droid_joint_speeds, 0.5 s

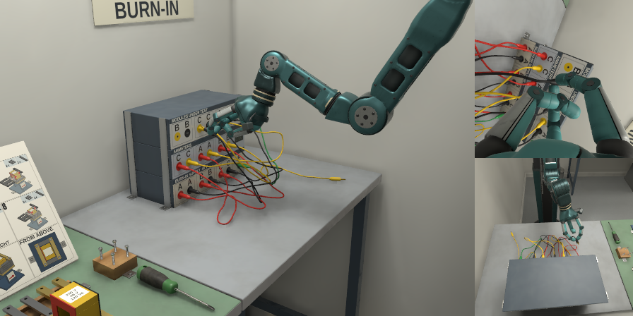R joints -6 22 97 16 -103 3, 622 120 1079, 78 30 -54, 59 -10 80, 19, tips 0 30 106, 10 6 150, -10 6 150. Torso joints 836. Base. Camera -133 1079 1441, 55 -77 -34, -82 -58 -1

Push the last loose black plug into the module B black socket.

[0.02, 0.65, -1.00, 0.02, -0.26, 0.22, 0.87, 0.000, 0.000, 0.000, 0.000, 0.000, 0.000, 0.000, 0.000, 0.000, 0.000, 0.000, 0.000, 0.000]
